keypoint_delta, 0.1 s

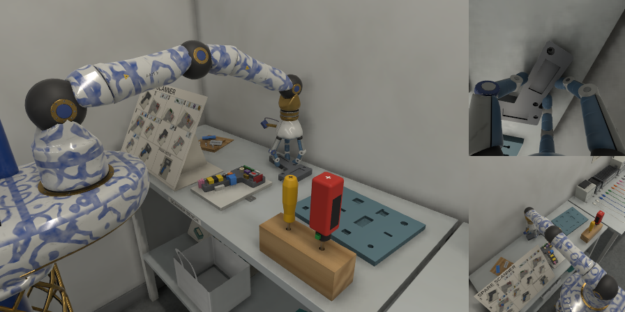R 159 482 1004, -1 100 1, 89 0 45, 41, tips 0 -42 146, 19 11 147, -18 11 147. Base. Camera 1303, -2 42 91, 100 5 0

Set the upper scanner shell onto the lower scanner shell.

R499486500514500506487500493t500512497i495492497m506492497 B500500500
